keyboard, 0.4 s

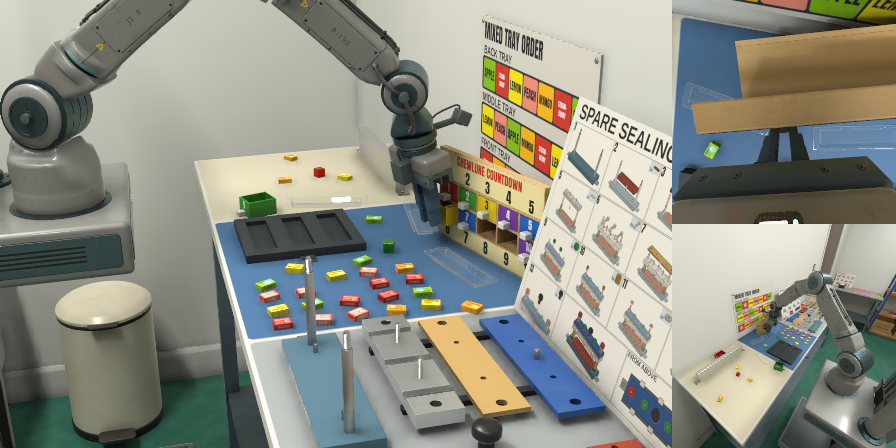R 141 510 1365, 19 98 10, 47 0 -88, 14. Base. Camera 558, -1 36 93, 100 3 0

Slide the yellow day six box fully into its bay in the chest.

> d1 w1 z14
